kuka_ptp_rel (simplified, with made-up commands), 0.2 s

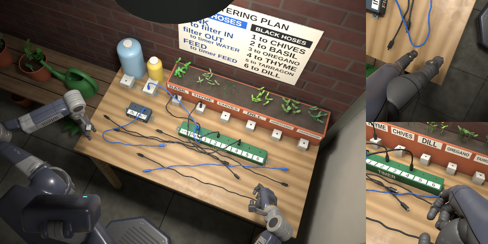R joints 71 73 -72 73 101 -72 -12, 532 -358 1002, -11 40 -91, 96 27 0, 11, tips 17 28 106, 18 66 108, 6 43 74, -10 40 66, -21 39 60. L joints 85 103 -85 107 99 -103 6, 286 402 1053, -69 30 -66, -66 11 74, 49, tips 70 -86 88, 34 -145 94, 6 -155 100, -23 -148 94, -49 -124 82. Torso joints 588. Base. Camera 139 -332 2372, 33 27 -91, 61 -79 -2

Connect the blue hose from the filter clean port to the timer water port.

R: GRIP(11.0)
L: GRIP(84.8)
L: SET_thumb({thumb_x -23.3, thumb_y 62.8, thumb_z 31.3})
L: SET_index({index_x -6.4, index_y 26.1, index_z 21.5})
L: SET_middle({middle_x 1.0, middle_y 29.6, middle_z 20.8})
L: SET_ring({ring_x 7.0, ring_y 69.4, ring_z 24.5})
L: SET_little({little_x 9.7, little_y 37.8, little_z 23.3})
